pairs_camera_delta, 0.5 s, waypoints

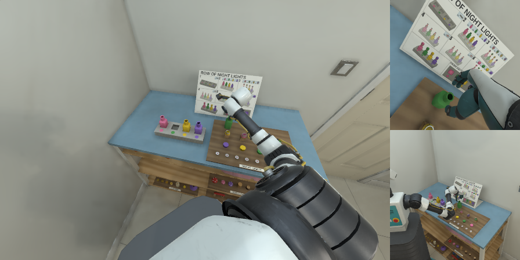R 221 -102 812, 0 66 75, 23 -73 64, 54, tips 15 12 124, 23 81 126, 7 82 125, -10 41 66, -22 40 60. Base. Head -32 49. Camera 680, 0 -65 -76

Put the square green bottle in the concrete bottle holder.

position x=+4 y=+36 z=+44 rotation rx=+0.0 ry=+0.0 rz=+0.0 grip=+1 thumb thumb_x=+0 thumb_y=+0 thumb_z=+0 index index_x=+0 index_y=+0 index_z=+0 middle middle_x=+0 middle_y=+0 middle_z=+0 ring ring_x=+0 ring_y=+0 ring_z=+0 little little_x=+0 little_y=+0 little_z=+0 | base forward=+0 left=+0 turn_left=+0.0
